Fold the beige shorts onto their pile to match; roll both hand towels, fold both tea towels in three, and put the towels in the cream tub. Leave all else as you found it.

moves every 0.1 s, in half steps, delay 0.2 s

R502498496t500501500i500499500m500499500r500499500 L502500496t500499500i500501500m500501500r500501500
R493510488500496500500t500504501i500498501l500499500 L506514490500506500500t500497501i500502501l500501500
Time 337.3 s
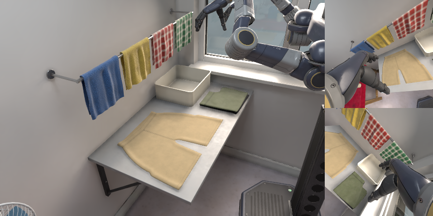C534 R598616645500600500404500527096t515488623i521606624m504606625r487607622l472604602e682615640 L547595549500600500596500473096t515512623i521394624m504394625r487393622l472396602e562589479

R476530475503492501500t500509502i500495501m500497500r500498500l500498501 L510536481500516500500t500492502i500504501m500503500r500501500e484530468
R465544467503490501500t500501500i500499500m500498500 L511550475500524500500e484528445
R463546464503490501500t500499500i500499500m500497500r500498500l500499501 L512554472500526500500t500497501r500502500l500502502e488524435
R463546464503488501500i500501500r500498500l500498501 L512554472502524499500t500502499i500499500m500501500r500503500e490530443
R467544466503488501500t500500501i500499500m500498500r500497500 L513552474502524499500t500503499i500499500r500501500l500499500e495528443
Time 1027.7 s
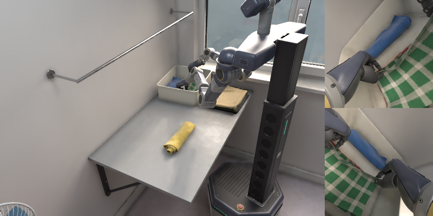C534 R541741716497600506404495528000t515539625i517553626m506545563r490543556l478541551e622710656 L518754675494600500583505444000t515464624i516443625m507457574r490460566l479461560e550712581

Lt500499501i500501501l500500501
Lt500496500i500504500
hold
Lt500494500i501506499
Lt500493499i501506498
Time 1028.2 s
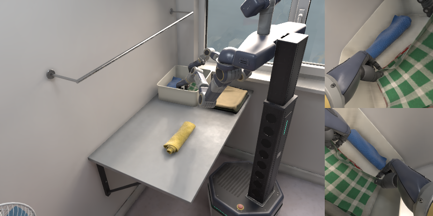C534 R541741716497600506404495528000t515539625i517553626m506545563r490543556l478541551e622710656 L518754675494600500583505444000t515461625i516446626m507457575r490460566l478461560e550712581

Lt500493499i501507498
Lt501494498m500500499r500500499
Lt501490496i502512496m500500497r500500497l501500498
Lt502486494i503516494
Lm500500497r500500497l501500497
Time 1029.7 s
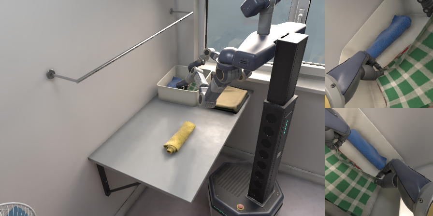C534 R541741716497600506404495528000t515539625i517553626m506545563r490543556l478541551e622710656 L518754675494600500583505444000t516459625i517446626m507456564r491459557l479460552e550712581

Lm500499499r499499499
Lr500498499l500499499
hold
hold
R504498500502494499500 L502490496504504500500
R505498501503488498500 L504480495506506499500
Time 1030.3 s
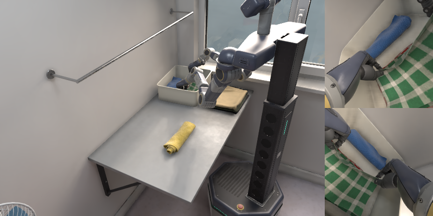C534 R541741716497600506404495528000t515539625i517553626m506545563r490543556l478541551e622710656 L518754675494600500583505444000t516459625i517446626m507455563r490457556l478458551e550712581

R505498501504488500500 L506478494508506498500
R506498499504488500500 L508476493508506498500
R508498498503488498500 L509474492508506498500
R508498498503488498500 L512472493508506498500
R512496497 L516472491
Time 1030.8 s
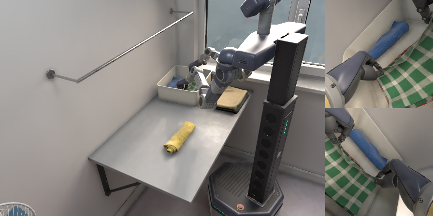C534 R542741716497600509402496519000t515539625i517553626m506545563r490543556l478541551e622710657 L519750674496600505580507441000t516459625i517446626m507455563r490457556l478458551e551714577

R516492495501498502500 L516468488503500501500
R520486491500500504500 L522464487502500503500
R523484489 L526464485502500503500
R525482490501500502500e519508496 L529468486
R523482489502500503500 L526470485501500502500
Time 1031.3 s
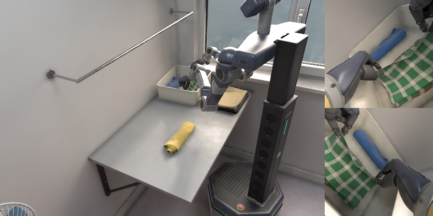C534 R546739716496599511401495513000t515539625i517553626m506545563r490543556l478541551e625711656 L523741672495599510579510439000t516459625i517446626m507455563r490457556l478458551e552716575

R522484490500500504500 L524474486502500503500
R522484490 L524478486
R523482489499498503500 L524480486501500502500
R522484487 L522482487502500503500
R522484487501500502500 L522484487
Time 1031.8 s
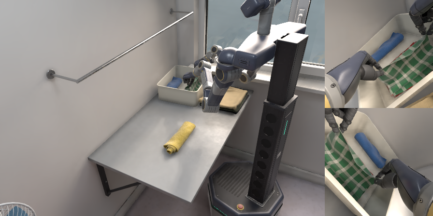C534 R552735714493599511401492513000t515539625i517553626m506545563r490543556l478541551e629714654 L531734669493599512578513439000t516459625i517446626m507455563r490457556l478458551e554717573

R525484488502500503500 L524484486503500501500
R526484485500500504500 L524486486504500502500
R521484485 L521490488502500503500
R513490490 L511494491
L504498495
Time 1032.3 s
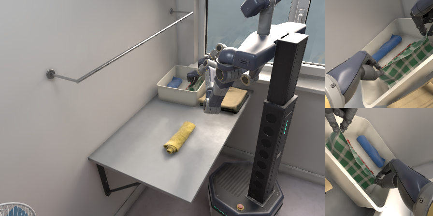C534 R559730710489599512402488513000t515539625i517553626m506545563r490543556l478541551e633717650 L537729666491599514578516440000t516459625i517446626m507455563r490457556l478458551e556718571

R500498500
hold
R501498497
hold
R502496496 L502496496
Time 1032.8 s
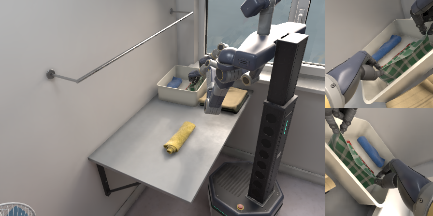C534 R560729710489599511402488513000t515539625i517553626m506545563r490543556l478541551e633717649 L539729665490598514578517440000t516459625i517446626m507455563r490457556l478458551e557718571

R507492496501500502500 L506494494
R511490496 L508492493501500502500
R511490496501502502500 L509492492
R511490496 L509490492
R511490496500502500500 L508490491
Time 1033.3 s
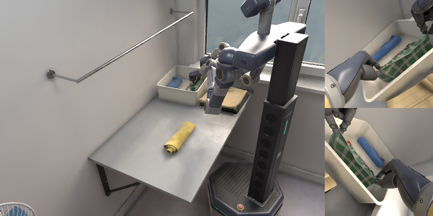C534 R562728709488599512402487513000t515539625i517553626m506545563r490543556l478541551e634717649 L540728664489598515578517440000t516459625i517446626m507455563r490457556l478458551e557719571

R510490494 L508490491
R511492496500502500500 L508492491501500502500
R511490496501502502500 L509492492
R511490496501502502500 L509492492
R508492498 L507494492
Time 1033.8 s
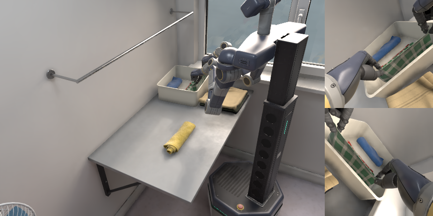C534 R565726709488599512402486515000t515539625i517553626m506545563r490543556l478541551e635718648 L542725662489598515578518440000t516459625i517446626m507455563r490457556l478458551e557719571

hold
hold
hold
hold
hold
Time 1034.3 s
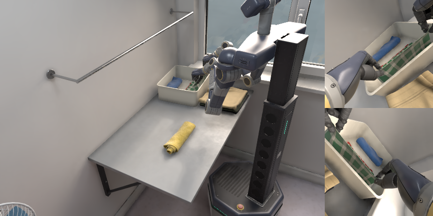C534 R566725708487598512402486516000t515539625i517553626m506545563r490543556l478541551e635718647 L544725662489598515578518440000t516459625i517446626m507455563r490457556l478458551e558719571

hold
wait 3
R498504501501500497500 L495504499499500498500
R494512501500498496500 L491510501498500497500
R490516503500496496500 L489514502498500497500
R489516504500498496500 L488516503498500497500
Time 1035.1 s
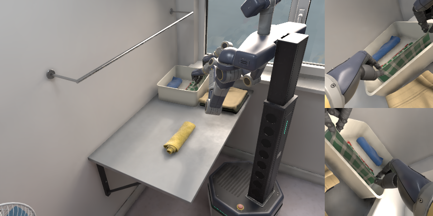C534 R566725708489599512402487515000t515539625i517553626m506545563r490543556l478541551e635718648 L543725662489598515578517440000t516459625i517446626m507455563r490457556l478458551e558719571

R487516505500498496500 L486518504500500496500
R485518506500498496500 L483518503500502496500
R483520507499498494500 L480520505497502495500
R481522507499496491500 L479522508495502491500
R477524509500496488500 L475524510495502491500
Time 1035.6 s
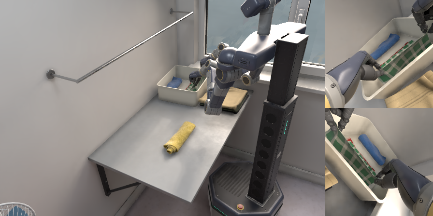C534 R562731710493599510401492513000t515539625i517553626m506545563r490543556l478541551e633717650 L540730663493599513578513439000t516459625i517446626m507455563r490457556l478458551e557719570

R474524511498498489500 L471524510495500491500
R474524511498498489500 L471526510495500491500
R474524511499496491500 L473528509495502491500
R474526511500496488500 L472526512492502491500
R474528511499498487500 L470528513492502491500
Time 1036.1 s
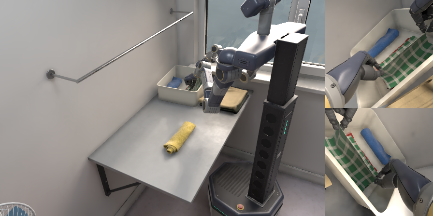C534 R556738713503600509401502510000t515539625i517553626m506545563r490543556l478541551e629713655 L533738667502600508578503437000t516459625i517446626m507455563r490457556l478458551e555718572

R474528511499498487500 L470530513494502490500
R475528510500498488500 L471530510493502488500
R477526509500498488500 L474526508494502490500
R481522507499498487500 L479524508492500491500
R484518505501498490500 L482520506493500492500
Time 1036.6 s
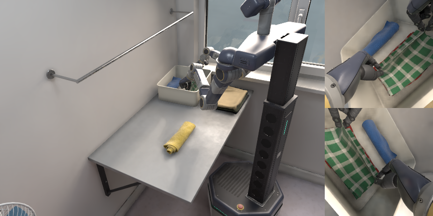C534 R549746717515599508401515507000t515539625i517553626m506545563r490543556l478541551e622707661 L526746670512599500576491436000t516459625i517446626m507455563r490457556l478458551e551715577

R489516504500500493500 L486516504496500493500
R490514503500500493500 L488514503497500495500
R492512502501500495500 L488512503497502495500
R494510501501500495500 L489512502497502495500
R494510501500498493500 L491512501497500495500
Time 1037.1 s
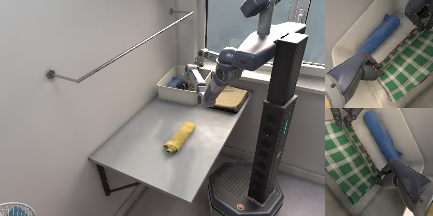C534 R545752718524597507403524506000t515539626i517553626m506545563r490543556l478541551e616701665 L523751672519598495575482436000t516459625i517446626m507455563r490457556l478458551e549712581

R494508501500498493500 L493508500497500495500
R497504499500500496500 L495504499495500496500
R499500498501500497500 L496502498
R502498499
hold
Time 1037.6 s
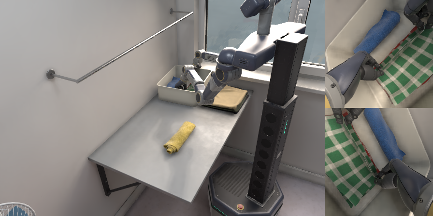C534 R544754719529595507404529506000t515539626i517553626m506545563r490543556l478541551e612698666 L521754673523597491573476436000t516459625i517446626m507455563r490457556l478458551e547709584

hold
R498500501 L495500499499502498500
R495502503 L491502501498502497500
R492502502 L489504502498502497500
R495502503 L489504502498504497500
R495500503 L489502502498504497500
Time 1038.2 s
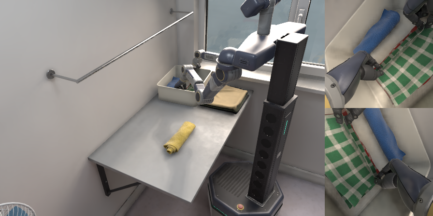C534 R543754720530595508405529506000t515539626i517553626m506545563r490543556l478541551e611696667 L520754673524596490572475435000t516459625i517446626m507455563r490457556l478458551e546708585

R495500503 L491502501498502497500
R498500501500500500500 L495502499499502498500
hold
hold
R499500498501500502500t501513496 L497498499504500502500
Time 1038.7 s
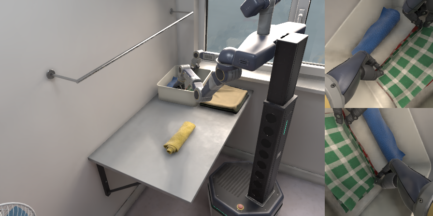C534 R541755721530595507405530506000t515539626i517553626m506545563r490543556l478541551e609694667 L518755674527595487569472434000t516459625i517446626m507455563r490457556l478458551e545706587

R496500498t501510497i501492497m500500502r500499502l500499501 L496500500505500504500t500490496i501512496m500501503r500501502l500501501
R496500498501500502500t501501498i500501499m500499506r500499504l501498505 L496500500503498505500t499500498i499501498m500501506r500501503l501502505
R495500499500500504500t500500499i499502500m500497509r500497507 L494500501503498505500t499502499i499499499m500501510r500502508l501502507
R490500499500500507500t500493499i498513501m500499508r500498507l500499504 L493500504504500507500t499509499i499491499m500500509r500501505l501501506
R487496498501500509500t500500499i499506499m500500506r500499505 L491498505505498509500t499506500i499495500m500500505
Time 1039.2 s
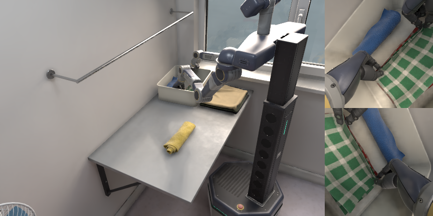C534 R540755721529595508404528506000t515538626i517552626m506544565r490542558l478540552e608694667 L517755675524596489570475434000t516460625i516446626m507456565r490458558l478460552e545707587

R486496496502500511500t500493499i499511498m500501503r500500502l500500502 L490498506506498510500t500509500i499491500r500500502l500500502
R487498498500500512500t500499500i500501499r500500502 L490498506508498509500t500504500i499496500
R488500500500500512500t500494500i499505500l501500502 L490500503508498509500t500503500i499496500r500500502
R490500499503500512500 L492502502506498510500t500502500i500498500r500500502
R494502497503500512500l500500502 L494502501505498509500i500499500
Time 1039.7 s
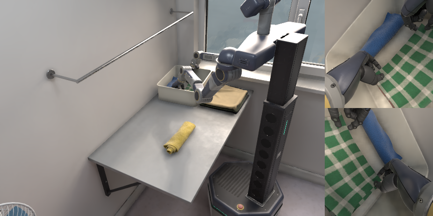C534 R536756721521598508402520506005t515532624i515562625m506543574r490540565l478539557e608694667 L514756677517598494573484434008t515470624i515437625m507456574r490459564l479461559e545707586

R495504499502500511500 L497502502507498508500r500501501
R496502500501500509500 L496504500506498506500
R497502499 L496504500505500504500
R498502497500500504500 L495502499503500505500
R496500498500500504500 L496500498502500503500
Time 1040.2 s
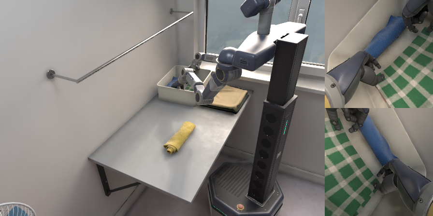C534 R533757722510599509401510506010t515529624i515564625m506543574r490540566l478539560e610697665 L512757678509600500575493434011t515471624i515436625m507456574r490460566l479461559e546709584

Lt500499500
hold
hold
R502486496 L502486499501498502500
R502472496 L503472498
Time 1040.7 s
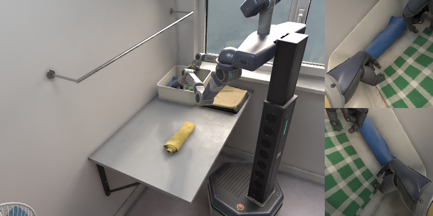C534 R532757722508599509400507506010t515529624i515564625m506543574r490540566l478539560e610697665 L511757678507600502575496434010t515471624i515436625m507456574r490460566l479461559e546710583

R504464495501502502500 L503462498500498500500
R504460495499504503500t500497500i500503500 L502458496t500501500i500498500
R507454496500504504500 L506454494504494502500
R510448494500506507500t500496500i500505500 L508452491507490505500t500503500i500497500
R516444491499506510500 L515448487509490504500
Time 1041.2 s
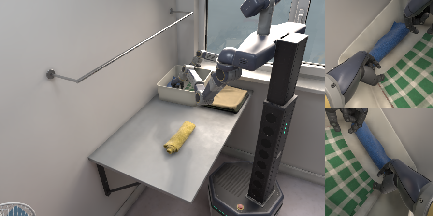C534 R533749721506599508400506508012t515527624i515565625m506543574r490540566l478539560e612699665 L512748678506600502577497436011t515471624i515435625m507456574r490460566l479461559e546709584

R520438491499506510500t501496500i500505500 L520444484509492504500t500503500i499498500e502506487
R523434489501506509500t501496500i500504500 L523440480509492504500
R525430488501506509500t500495500i500504500 L525438476509490504500t500502500i500498500
R529424486499506510500t500496500i500504500 L529432474511490503500i500498500
R531424486499504510500 L529434474508492502500
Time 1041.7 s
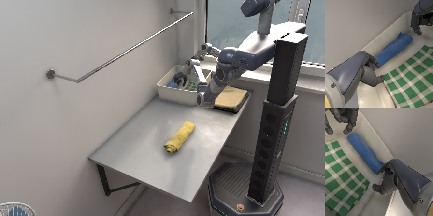C534 R538732719498600509401497514021t515522624i515572625m506543574r490540566l478539560e617704662 L516733675501599512582506443016t515475624i515432625m507456574r490460566l479461559e548712580

R520452491 L518460483504494502500
L505486493
hold
hold
hold
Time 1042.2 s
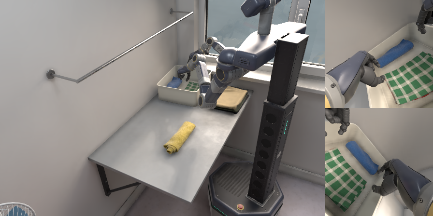C534 R543720717493599508402491516025t515519624i515575625m506543574r490540566l478539560e620705662 L521722671498599517585511449017t515476624i515430625m507456574r490460566l479461559e550713579

hold
R517484493500504504500t500496500i500504500 L481492472504496500500t500503500i500497500
R533472490501506509500t500495500 L461486444507492500500t500505500i500496500
R540466489502504511500t500493500i500506500 L454486432507490500500t500505500i500495500
R538466490502504511500t500496500 L455490431507490500500t501504500
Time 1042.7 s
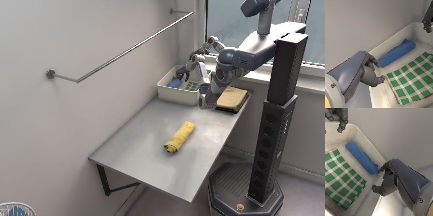C534 R545718717491599508402489518028t515517624i515577625m506543574r490540566l478539560e621706661 L518721667498598519586511451020t515477624i515429625m507456574r490460566l479461559e550714577

R538468490501504509500t500494500i500506500 L456492433507490500500t501505500i500496500
R538470490501506509500t500497500i500503500 L457494435506490499500i500496500
R538470490499506510500t500493500i500507500 L460496435506492499500t500505500i500495500
R538468490500504512500t500497500i500502500 L464496433507490500500
R538468490502504511500t500492500i500507500 L464498433507490500500t500505500i500496500
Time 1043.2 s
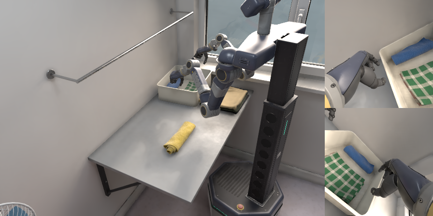C534 R555709714481598510405479523039t515510624i515584625m506543574r490540566l478539560e626711658 L506719649496597525590514460030t515484624i515422625m507456574r490460566l479461559e552719566

R538468490501504509500t500497500i500503500 L464500433505492501500i500497500
R538468490501504509500t500492500i500508500 L465502432502496499500t500505500i500495500
R538470490501504509500t500497500i500503500 L467504431499500498500t500503500i500497500
R538470490501504509500t500492500i500508500 L470508428498502497500t500505500i500495500
R538468490501504509500t500497500i500503500 L474510423498504497500t500503500i500497500
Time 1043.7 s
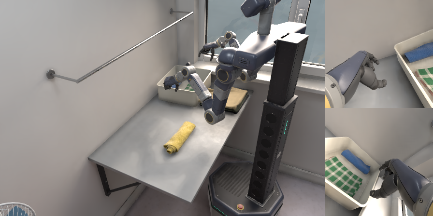C534 R565701712472595512408469526053t515500624i515593625m506543574r490540566l478539560e630713655 L495719630495595529593516466039t515490624i515416625m507456574r490460566l479461559e557722556

R538468490500504512500t500492500i500507500 L479514420498504497500t500505500i500495500
R538468490500506512500t500496500i500503500 L483518419497504495500i500497500
R538468490501506509500t500493499i500507499 L488520419497504495500t500505500i500495500
R534472492501504509500 L491520420496502498500i500497500
R522484494 L494520422496502498500t500505500i500495500
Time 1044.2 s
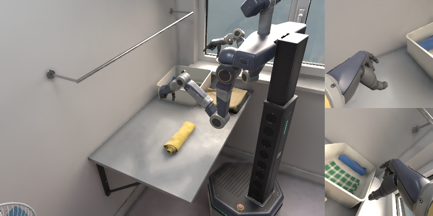C534 R575692710463592514413460531066t515491624i515602625m506543574r490540566l478539560e633715653 L489723609499596528592511463048t515496624i515410625m507456574r490460566l479461559e563724549

L496522426498504497500
L498520429498504497500t500506500i500495500
R499498498 L502518432497504495500t500504500
L507518436494504494500t500504500i500496500
L513518439493506495500t500503500i500497500
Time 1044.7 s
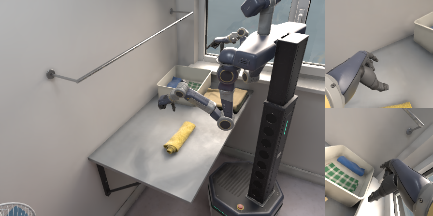C534 R579689709460591515415458532070t515488623i515604624m506543574r490540566l478539560e634715653 L488729588503597525591508459059t515504624i515403625m507456574r490460566l479461559e571724545

L519516441493508495500t500503500i500497500
L521516441493508495500t500503499i500497499
L526516441493508495500t500503499
L530516441491508496500t500504499i500496499
L536516442491506496500i500495498
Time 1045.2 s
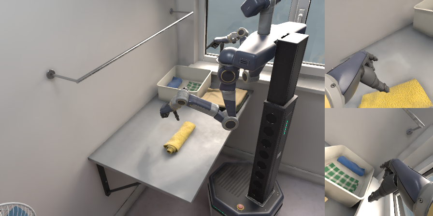C534 R579689709460591515415458532070t515488623i515604624m506543574r490540566l478539560e634715653 L493734571509598519588500453066t515509624i515399625m507456574r490460566l479461559e575724544

L537514448494506497500
L524508470496504498500
hold
L499500498
hold
